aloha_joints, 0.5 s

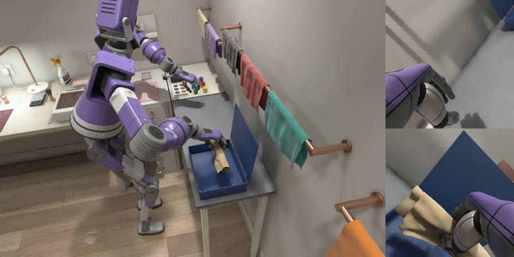R joints 83 72 -104 128 -4 -58 89, 432 -260 856, 24 -10 -97, 97 7 23, 5, tips 15 36 123, 20 55 124, 4 57 125, -13 62 121. L joints 43 80 -63 125 -4 -28 69, 406 261 842, 26 -1 -97, -88 42 -24, 23, tips 15 -28 124, 21 -66 125, 4 -66 125, -13 -67 122. Torso joints 459. Base. Camera 232 -1137 1757, 8 75 -65, 99 -16 -6
[0.743, 1.400, -1.105, 2.175, -0.071, -0.497, 1.197, 0.24, 0.015, -0.028, 0.124, 0.021, -0.066, 0.125, 0.004, -0.066, 0.125, -0.013, -0.067, 0.122, 1.451, 1.264, -1.808, 2.238, -0.061, -1.009, 1.559, 0.05, 0.015, 0.036, 0.123, 0.020, 0.055, 0.124, 0.004, 0.057, 0.125, -0.013, 0.062, 0.121, 0.459, 0.000, 0.000, 0.000]

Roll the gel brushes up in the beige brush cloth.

[0.743, 1.400, -1.104, 2.175, -0.071, -0.496, 1.197, 0.25, 0.014, -0.027, 0.124, 0.021, -0.066, 0.125, 0.004, -0.066, 0.125, -0.013, -0.067, 0.122, 1.452, 1.264, -1.807, 2.238, -0.060, -1.010, 1.559, 0.00, 0.015, 0.040, 0.122, 0.020, 0.054, 0.124, 0.004, 0.057, 0.125, -0.012, 0.063, 0.122, 0.459, 0.000, 0.000, 0.000]
